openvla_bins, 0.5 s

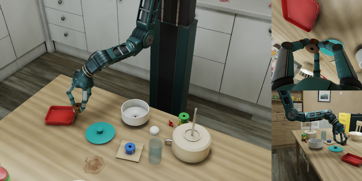R -253 62 1353, -18 90 40, 98 21 -4, 35, tips 0 -32 153, 11 6 150, -29 17 153. Camera 1009, -1 -78 -63

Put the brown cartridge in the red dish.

56 137 166 128 163 157 35 128 128 128 128 129 129 127 128 128
